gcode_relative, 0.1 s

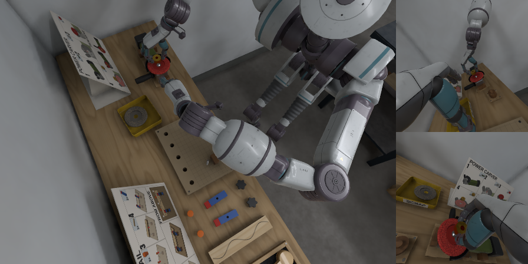R 537 -524 1006, 2 -2 -100, 86 -50 2, 32, tips 22 32 153, 34 84 154, 9 84 154. L 658 -238 1104, -9 -35 -93, 17 92 -36, 119, tips 21 14 151, 30 -130 153, 6 -130 154. Base. Camera 925 154 1868, -28 -27 -92, -72 69 1

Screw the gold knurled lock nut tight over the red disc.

T1 G91 G1 X0.2 Y0.2 Z-3.8 A0.0 B0.0 C0.0 S16.7
